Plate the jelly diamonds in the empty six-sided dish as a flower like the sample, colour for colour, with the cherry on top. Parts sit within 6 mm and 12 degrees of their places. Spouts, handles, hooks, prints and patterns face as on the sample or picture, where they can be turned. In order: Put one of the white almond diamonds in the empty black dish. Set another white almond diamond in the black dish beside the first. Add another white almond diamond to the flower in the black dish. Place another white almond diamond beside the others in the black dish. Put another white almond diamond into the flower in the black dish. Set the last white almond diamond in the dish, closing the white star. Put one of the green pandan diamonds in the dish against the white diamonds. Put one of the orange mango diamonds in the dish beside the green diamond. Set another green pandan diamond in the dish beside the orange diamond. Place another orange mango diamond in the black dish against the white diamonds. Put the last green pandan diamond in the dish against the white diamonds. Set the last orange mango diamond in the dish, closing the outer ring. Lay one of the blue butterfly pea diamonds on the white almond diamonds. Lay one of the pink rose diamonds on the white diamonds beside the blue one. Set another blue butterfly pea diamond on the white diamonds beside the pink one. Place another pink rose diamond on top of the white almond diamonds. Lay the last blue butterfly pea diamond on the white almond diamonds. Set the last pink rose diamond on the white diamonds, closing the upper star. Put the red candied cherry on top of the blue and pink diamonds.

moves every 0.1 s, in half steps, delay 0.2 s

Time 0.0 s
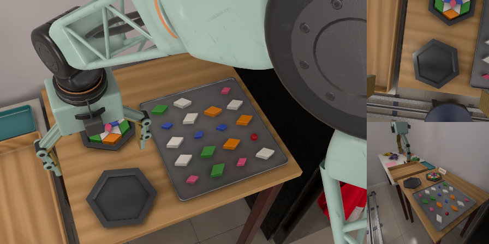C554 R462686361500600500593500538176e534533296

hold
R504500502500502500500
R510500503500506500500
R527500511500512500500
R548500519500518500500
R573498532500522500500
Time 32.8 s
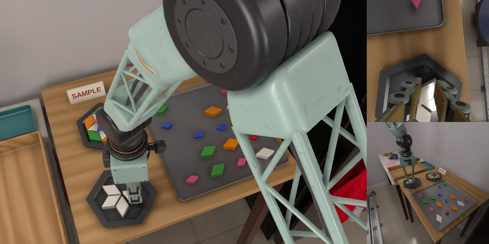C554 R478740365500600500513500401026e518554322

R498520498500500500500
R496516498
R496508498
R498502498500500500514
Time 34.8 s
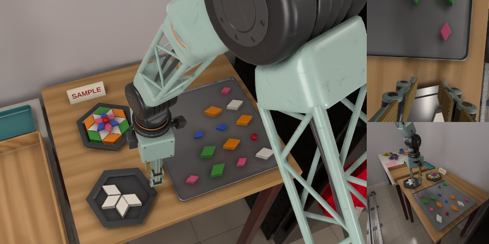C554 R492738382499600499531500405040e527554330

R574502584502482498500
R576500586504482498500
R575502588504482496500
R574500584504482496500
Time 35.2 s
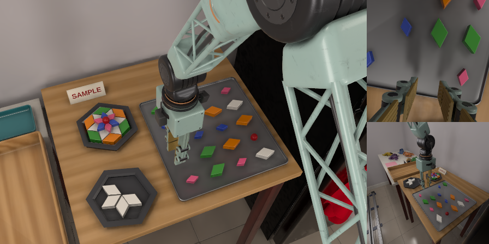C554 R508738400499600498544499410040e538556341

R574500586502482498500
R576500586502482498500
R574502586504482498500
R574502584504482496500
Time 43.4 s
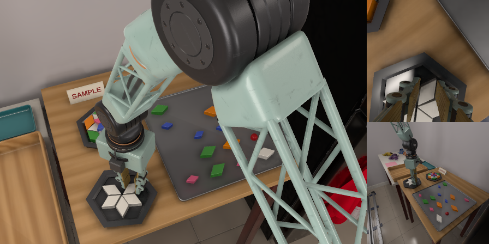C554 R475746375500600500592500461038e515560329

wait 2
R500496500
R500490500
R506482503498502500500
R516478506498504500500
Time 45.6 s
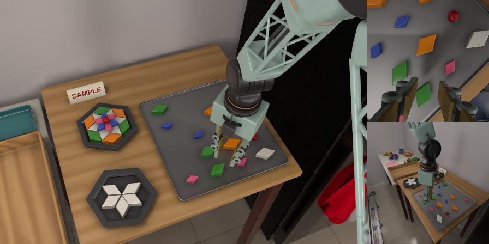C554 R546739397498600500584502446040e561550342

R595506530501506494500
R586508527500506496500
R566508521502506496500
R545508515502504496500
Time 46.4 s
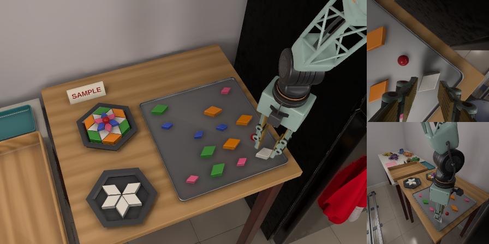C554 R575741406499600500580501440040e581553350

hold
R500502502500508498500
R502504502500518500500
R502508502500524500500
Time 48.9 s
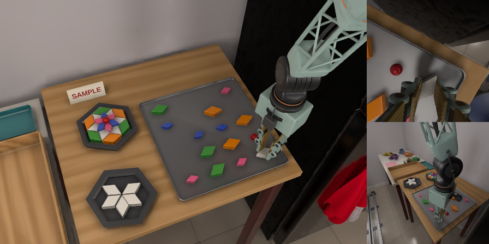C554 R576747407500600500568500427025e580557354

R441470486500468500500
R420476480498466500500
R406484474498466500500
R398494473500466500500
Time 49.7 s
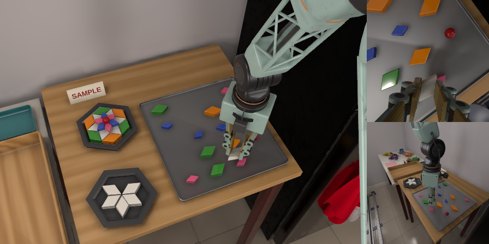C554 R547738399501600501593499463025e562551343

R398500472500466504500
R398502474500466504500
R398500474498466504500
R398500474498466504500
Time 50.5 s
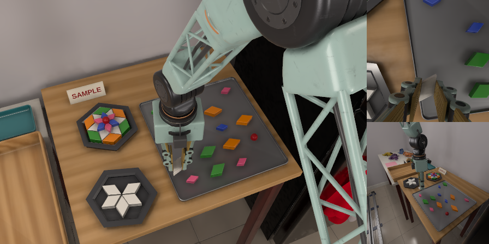C554 R503738388502600501599498514025e535553334

R400504474500464504500
R406506476500464504500
R418506478500468504500
R435506483498472504500
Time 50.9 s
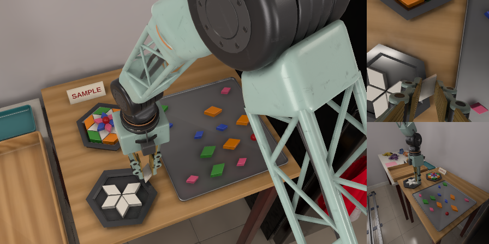C554 R482738382502600500592498539025e522556330

R455508487498476504500
R474506495500486504500
R490502499
R498500502500498504500
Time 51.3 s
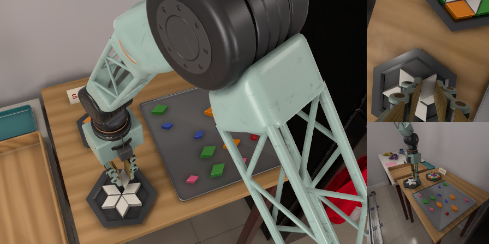C554 R468740378502600500581499558025e514560327

hold
R500500500
hold
hold
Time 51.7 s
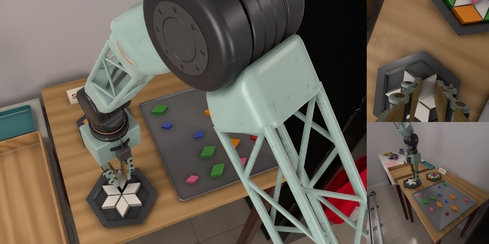C554 R466740378500600500580500561025e513560327

R500506498
R500510496
R500514496
R500514498
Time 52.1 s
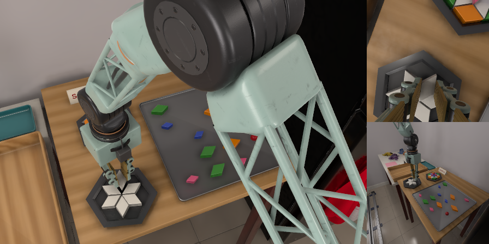C554 R466741378500600500580500560025e513560327

R500514496
R501510494
R501506494
R500502498500500500514
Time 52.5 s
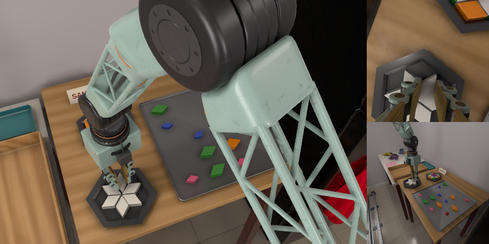C554 R466744377500600500580500560025e512561328

hold
R500500500
hold
hold
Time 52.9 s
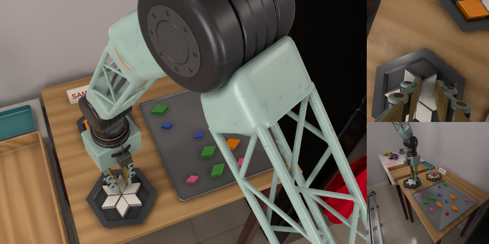C554 R466744376500600500580500560033e512562328

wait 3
R500496500
R500492500500502500500
R506488501500510500500
R516484504500520500500
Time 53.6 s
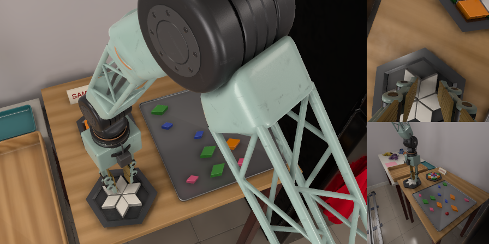C554 R466744376500600500580500560040e512562328

R539482508500528500500
R563482514500532500500
R587486519500532500500
R602490523500532498500
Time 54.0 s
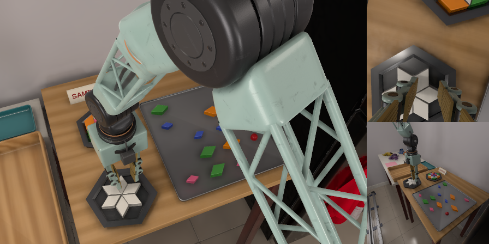C554 R472740377500600500588500547040e515559327

R608494523500532498500
R610498523498532498500
R610502523498534498500
R610502523500534498500
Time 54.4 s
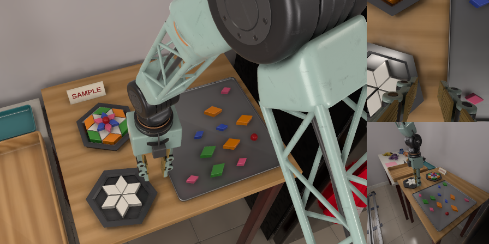C554 R494738382499600500597501524040e528554331

R610502521500532496500
R608504523500532496500
R600506522500532496500
R591508519500532496500
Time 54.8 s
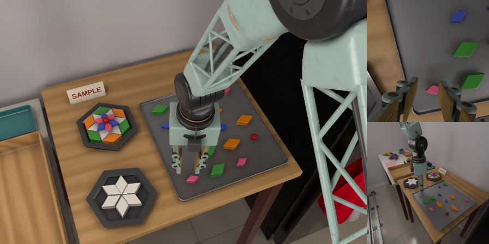C554 R517739387498600500600502499040e543551336

R569508515501528494500
R549508511501522494500
R527504507500514496500
R512504503
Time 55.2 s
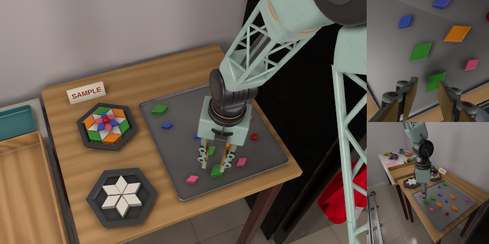C554 R535740391499600500597501477040e554550340

R502502500
hold
R502500500500500498500
hold
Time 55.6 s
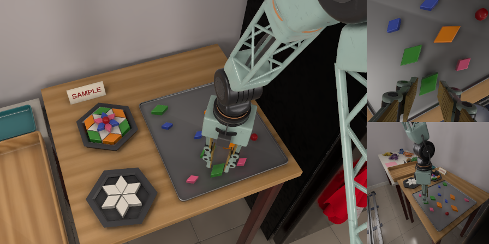C554 R537741391499600500596501473040e556551341

hold
R498508500500502500500
R498518498
R500524498500502500500
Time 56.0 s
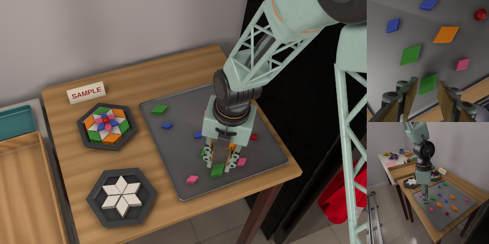C554 R537741391500600500596500473040e555551341

R500522500
R500518502
R500514500
R500510498
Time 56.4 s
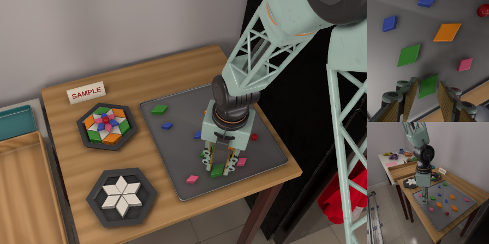C554 R537746391500600500596500471040e554554344

hold
R500502500
hold
R500500500500500500485
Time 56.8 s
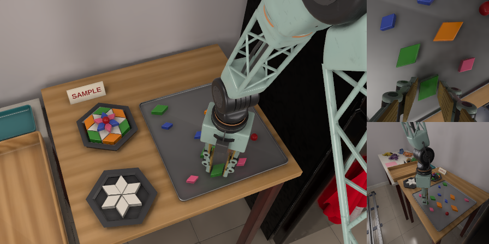C554 R537748391500600500596500471040e554555346

hold
hold
hold
hold
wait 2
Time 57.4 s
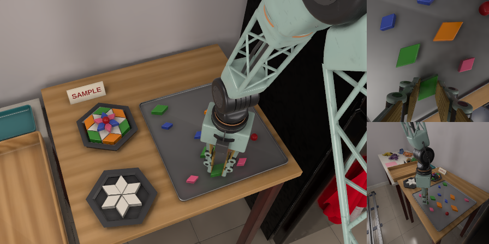C554 R537747391500600500596500471030e554555346

hold
R500494500
R498488500
R494478499
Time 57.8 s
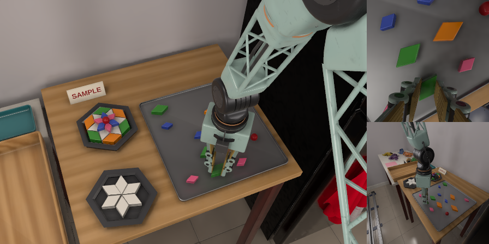C554 R537748391500600500596500471026e554555346

R486472499500502500500
R464468494500504500500
R438468494500504500500
R417476489
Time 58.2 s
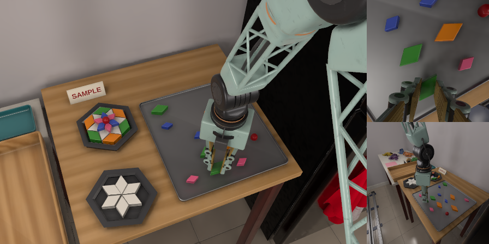C554 R536743391500600500596500471026e554552343

R403486488500504500500
R395494485
R395498487500504502500
R395500485
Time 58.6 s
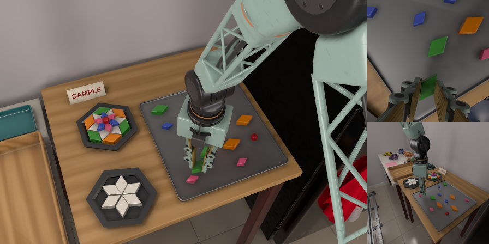C554 R519738389501600501595499468026e545551336

R395502485498504504500
R395502485
R395502487500504504500
R395502485
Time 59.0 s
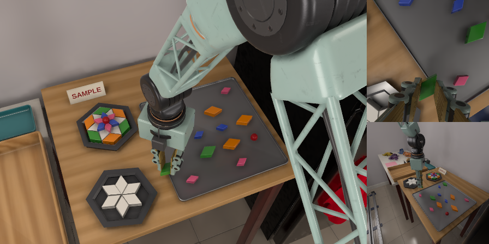C554 R497738386502600500594498466026e531554333

R397504487500504504500
R405506488
R415508489500502504500
R435506491500502504500
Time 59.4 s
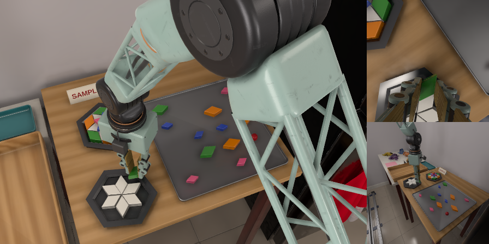C554 R474738383502600500593498463026e518558329

R454504493502504504500
R476506498
R488502499
hold
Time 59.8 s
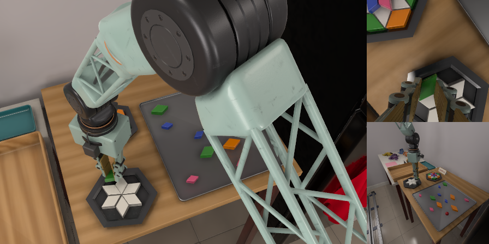C554 R460739381502600500592498461026e510563328

hold
hold
R500500502500500502500
R500500500
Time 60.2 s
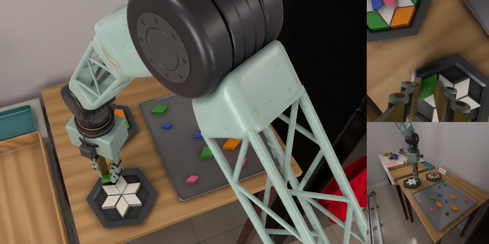C554 R458740380501600500592500461026e509563328

hold
R500502500
R500506500
R500512498
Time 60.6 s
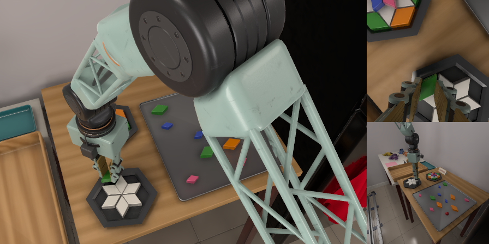C554 R458740381500600500592500461026e510563328

R500514498
R500516498
R502514496
R502510496
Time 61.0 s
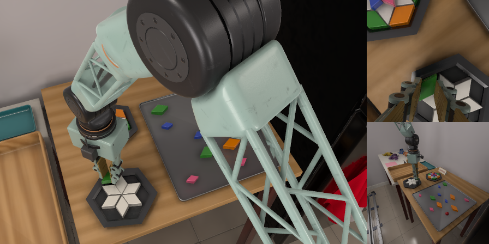C554 R458742380500600500592500461026e509564328

R502506498
R502504498500500500514
hold
hold
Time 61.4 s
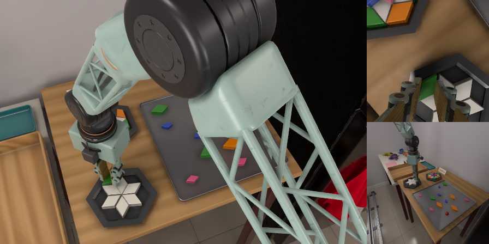C554 R459744380500600500592500461026e508565329

hold
hold
hold
R500496500
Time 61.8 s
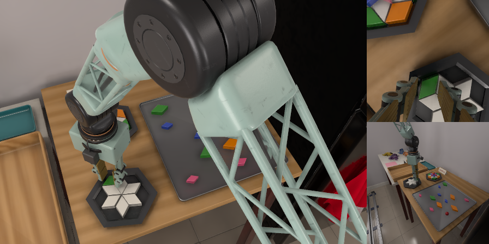C554 R459744380500600500592500461040e508565329

R500492502
R506486503500502500500
R516484506500504500500
R537480514500506500500
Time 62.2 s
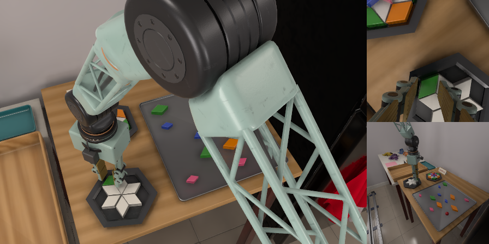C554 R459743380500600500592500461040e508564329

R560480524498508500500
R583486533498508500500
R599492538500508498500
R606496541500508498500
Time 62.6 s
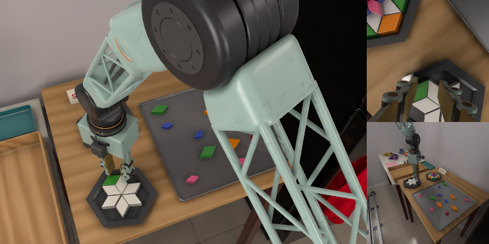C554 R466740383500600500590500457040e514561329

R606496541500508498500
R606500543500506498500
R606500541500506498500
R606500541500508496500
